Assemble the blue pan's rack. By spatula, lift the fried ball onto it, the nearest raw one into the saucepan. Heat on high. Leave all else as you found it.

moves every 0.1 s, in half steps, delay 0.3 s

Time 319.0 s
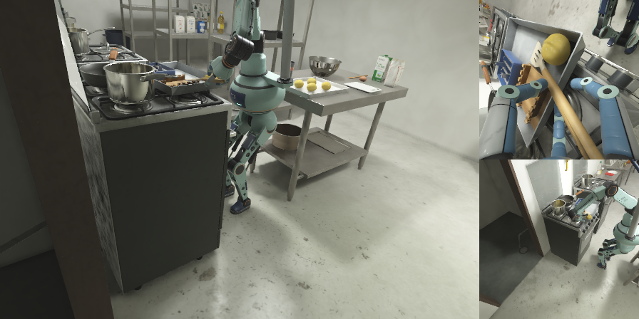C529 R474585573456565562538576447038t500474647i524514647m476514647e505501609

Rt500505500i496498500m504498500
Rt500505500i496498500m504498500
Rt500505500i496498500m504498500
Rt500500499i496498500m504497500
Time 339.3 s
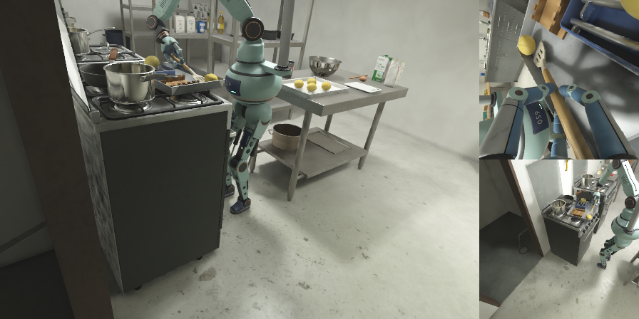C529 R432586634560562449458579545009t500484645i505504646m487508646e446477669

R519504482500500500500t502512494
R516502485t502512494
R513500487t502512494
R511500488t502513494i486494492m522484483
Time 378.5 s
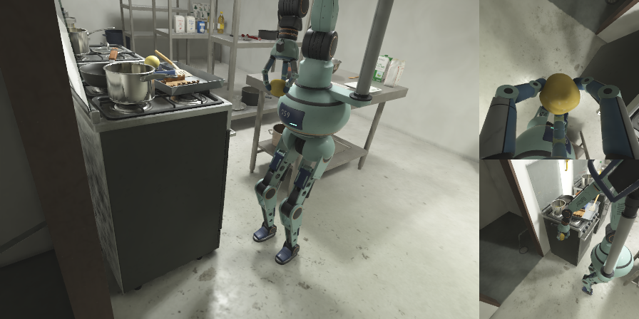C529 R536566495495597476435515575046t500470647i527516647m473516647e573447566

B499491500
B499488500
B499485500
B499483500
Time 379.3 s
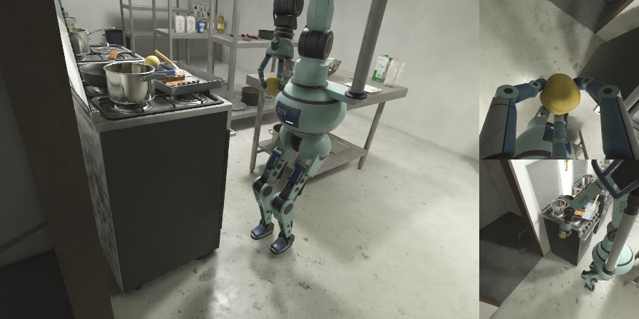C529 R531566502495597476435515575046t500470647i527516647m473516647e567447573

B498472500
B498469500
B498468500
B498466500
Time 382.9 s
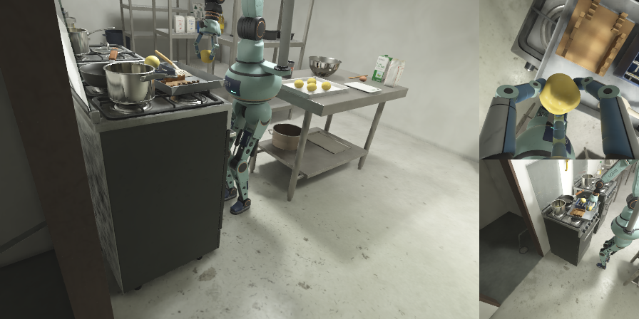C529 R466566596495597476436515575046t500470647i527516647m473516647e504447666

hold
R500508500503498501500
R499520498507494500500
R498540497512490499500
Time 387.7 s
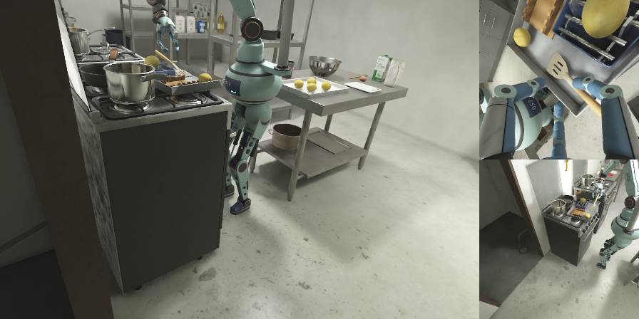C529 R415569648546575452446566553050t500467647i529516646m471517647e452470677

R495552503499500496500
R500544500
R500536500
R498524501
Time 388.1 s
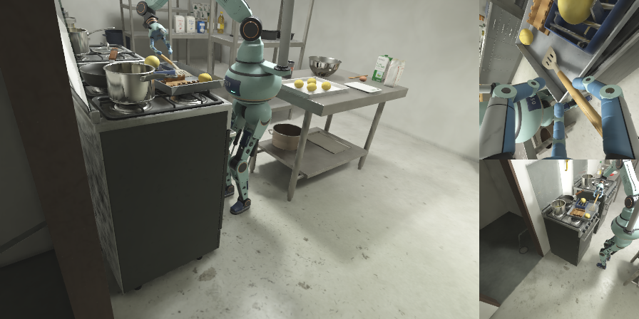C529 R408576656553565446455576547050t500467647i529516646m471517647e441482681

R498514501
hold
hold
hold
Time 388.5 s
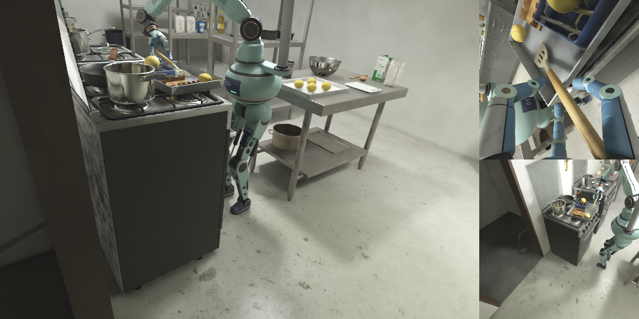C529 R408583656554565446455576547050t500467647i529516646m471517647e438486682

hold
hold
hold
hold
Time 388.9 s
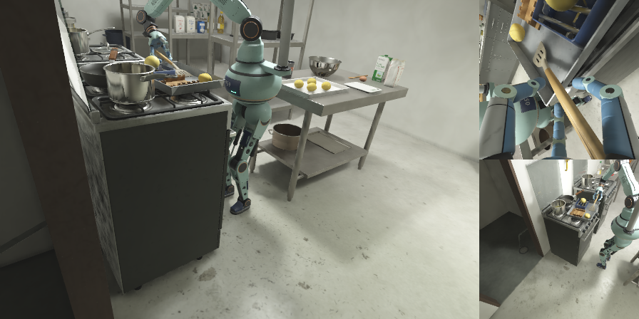C529 R407584656554565446455576547050t500467647i529516646m471517647e438486682

R500502500
R502504499
R502504499498500501500
R503504498
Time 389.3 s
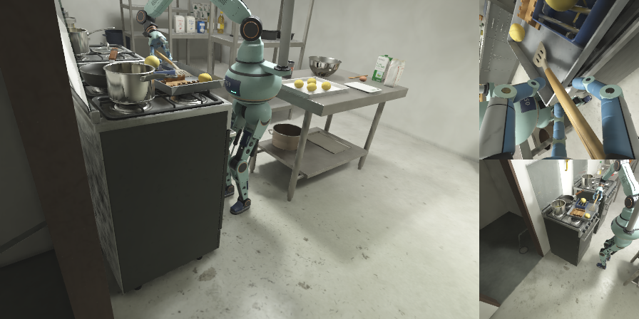C529 R407584656554565446455576547050t500467647i529516646m471517647e438486682

hold
R502502499
Rt500505500i496498501m505497500
hold
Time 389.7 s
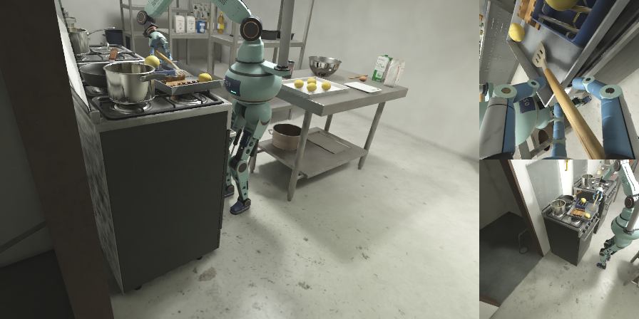C529 R408584656553565446455576546050t500467647i529516646m471517647e438486682

Rt500505500i496498500m505497500
Rt500505500i495497500m505497500
Rt500505500i495497500m505497500
Rt500505500i495497500m505497500
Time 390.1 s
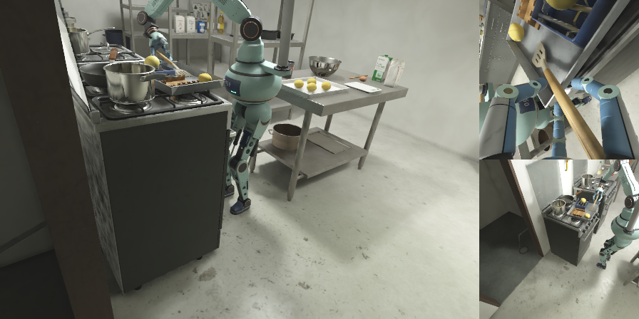C529 R408585655553565446455576546042t500471647i526515647m475514647e438486682

Rt500505500i495497500m505497500
Rt500505500i495497500m505497500
Rt500505500i495497500m506497500
Rt500505500i494497500m506497500
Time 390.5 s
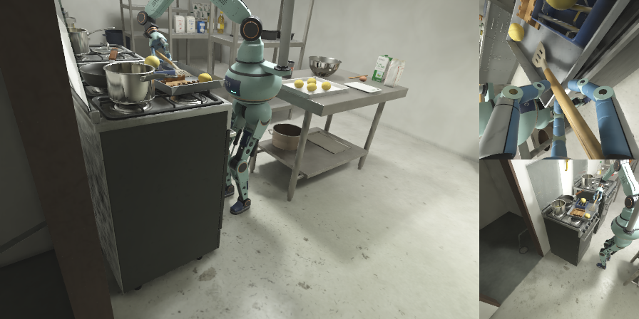C529 R408585655553565446455576546029t500477647i520511647m481511647e438486682

Rt500505500i494497499m506497499
Rt500500499i494497499m506496499
Rt500504498i494497497m506496497
Rt500513494i485491491m516491490
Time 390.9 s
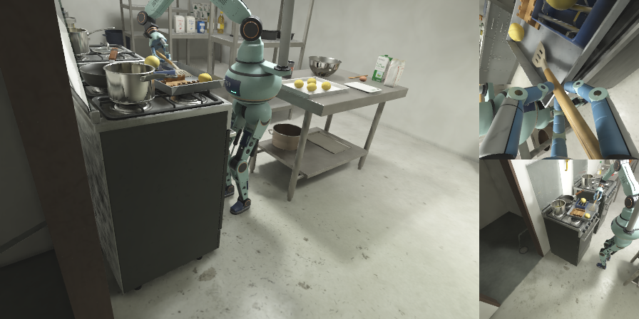C529 R408585655553565446455576546016t500483647i514508647m487508647e438486682

Rt500521489i476487483m524487482
Rt500521488i474485481m526485480
hold
Rt500519489
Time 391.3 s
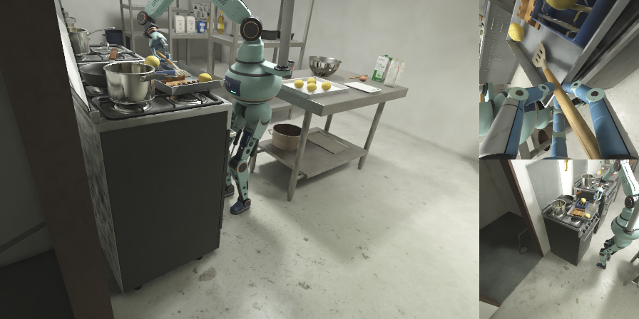C529 R408585655553565446455576546012t500485646i513507647m489506647e438486682

Ri474485481
hold
hold
R502490499501500502500
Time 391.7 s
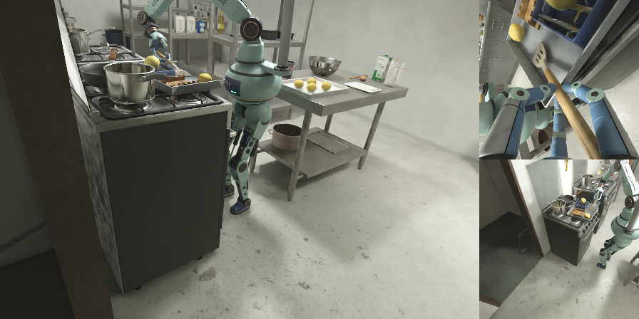C529 R408585655554565445455576546011t500486645i512507647m490507647e438486682

R503480498502500503500
R514466488503500505500
R527458472503500505500
R541464456503500505500
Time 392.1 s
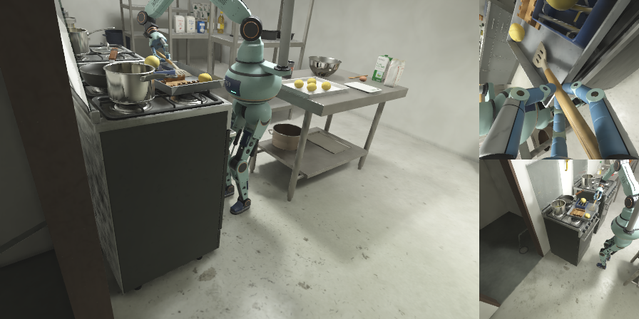C529 R408583655553565446454576546011t500486645i512507647m490507647e440484681

R550478445505502504500
R550492445
R545502451
R533506466
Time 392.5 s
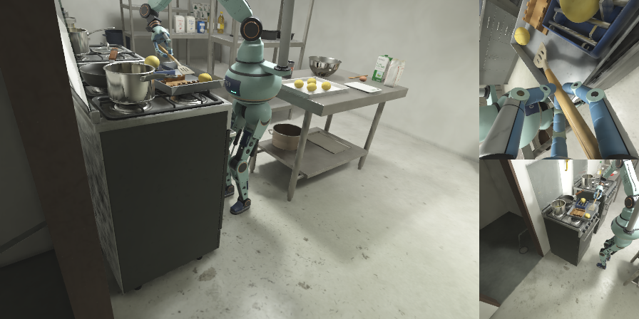C529 R415576648550569448452573549011t500486645i512507647m490507647e449473676

R520504480
R509502489
R504500495
hold
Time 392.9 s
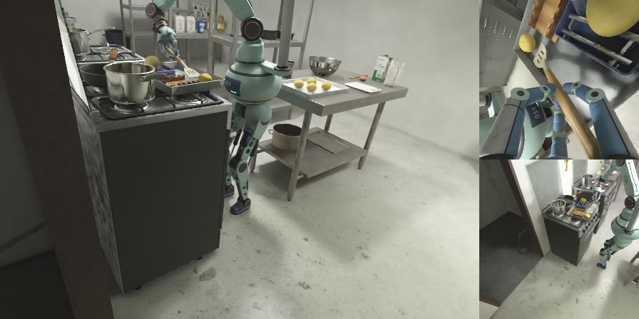C529 R424577639550570448452572550011t500486645i512507647m490507647e452470672

hold
Rt500518490i474484480
hold
hold
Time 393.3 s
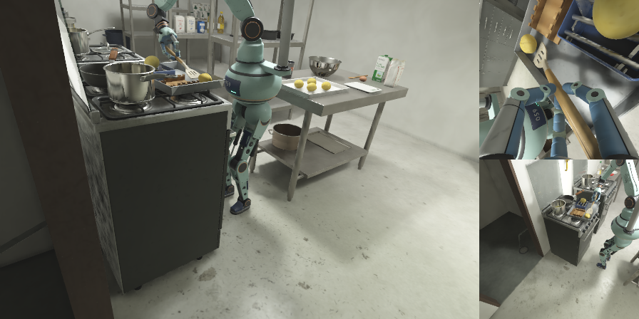C529 R424577638550569448452572550011t500486645i512507647m490507647e453470672

R502508499499500498500
R504516495496500498500
R505526489494498494500
R510534486493498493500
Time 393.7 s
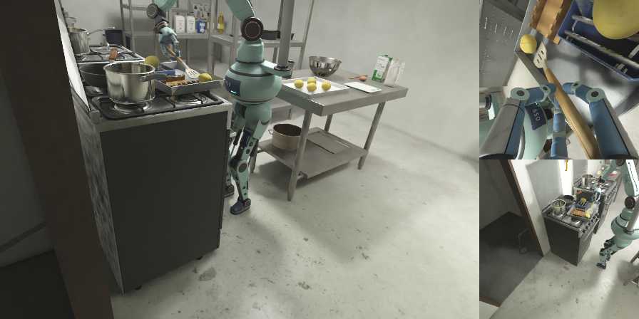C529 R424577638550569448452572550011t500486645i512507646m490507647e452470672

R513530484494498494500
R515520483
R518510483499500498500
R519506482
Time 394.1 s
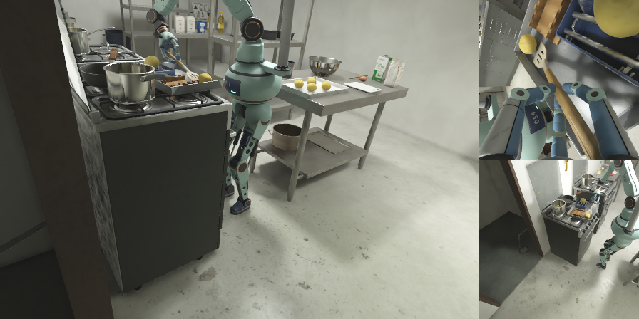C529 R426583636553565445454576546011t500486645i512507646m490507647e447475671

R518504481
R518502481499500498500
R518502483
R518504483
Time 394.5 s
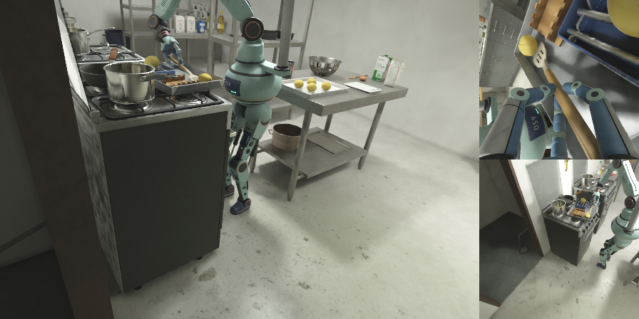C529 R430585632554564445455577545011t500486645i512507646m490507647e448475668

R518504481
R517502482
R514500486
R512500489
